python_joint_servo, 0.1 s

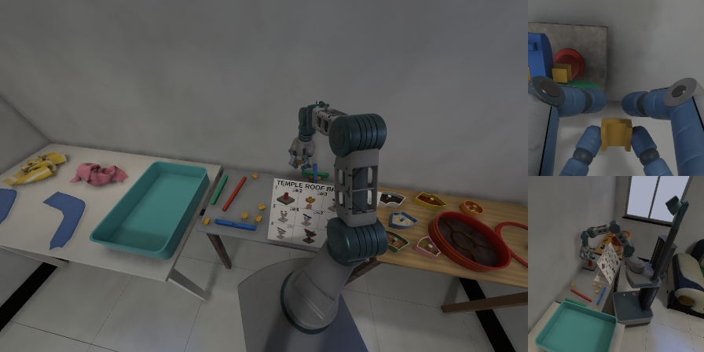R joints 60 -54 29 88 1 61 -29, 577 -190 945, 3 -1 -100, 92 39 2, 38, tips 0 -25 155, 21 0 154, 0 31 157, -31 0 157. Torso joints 581. Base. Head -15 48. Camera 16 143 1552, 65 -17 -74, -26 -97 0
arm.servo_j([1.047, -0.946, 0.506, 1.540, 0.011, 1.068, -0.514])
arm.gripper.move(0.038)
arm.move_thumb(0.000, -0.025, 0.155)
arm.move_index(0.021, 0.000, 0.154)
arm.move_middle(0.000, 0.031, 0.157)
arm.move_ring(-0.031, 0.000, 0.157)
torso.move(0.581)
base.move(0.000, 0.000, 0.000)
head.move(-0.263, 0.837)

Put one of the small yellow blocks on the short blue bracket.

arm.servo_j([1.077, -0.871, 0.507, 1.494, 0.008, 1.114, -0.593])
arm.gripper.move(0.022)
arm.move_index(0.021, 0.000, 0.153)
arm.move_middle(0.000, 0.022, 0.154)
arm.move_ring(-0.022, 0.000, 0.154)
